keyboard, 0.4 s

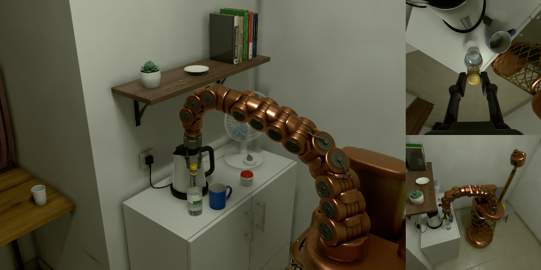R -52 802 1436, 0 100 0, 100 0 -4, 30. Camera 1042, -1 42 91, 100 2 0

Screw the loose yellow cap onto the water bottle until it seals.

> f13 x30
